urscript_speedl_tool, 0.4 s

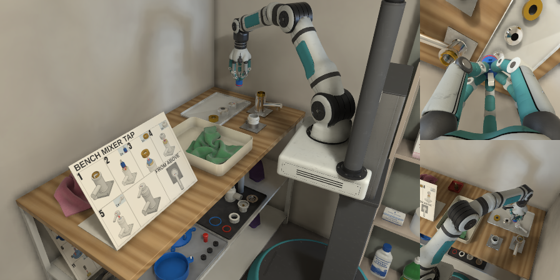R 142 665 1670, 0 100 0, -52 0 86, 16, tips 0 -15 145, 16 -5 146, 9 14 146, -9 13 145, -14 -4 145. Base. Camera 871, 0 53 85, 100 1 0

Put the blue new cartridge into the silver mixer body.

speedl(in_tool([-0.100, -0.053, -0.022, 0.00, 0.00, -1.57]), a=5)
rq_move(210)
set_thumb([0.000, 0.000, 0.000])
set_index([0.000, 0.000, 0.000])
set_middle([0.000, 0.000, 0.000])
set_ring([0.000, 0.000, 0.000])
set_little([0.000, 0.000, 0.000])
set_base([0.000, 0.000, 0.000])
